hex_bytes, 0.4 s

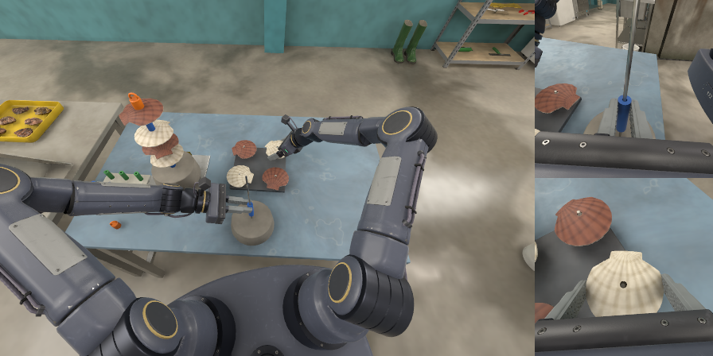R 44 716 630, -53 79 32, 52 0 86, 101. L -61 623 316, 92 37 8, 9 0 -100, 16. Base. Camera 770, 0 83 56, 100 0 0

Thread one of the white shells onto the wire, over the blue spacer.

9A56705AF8A87F972B2226DD8048757FB80D800A2C800800800
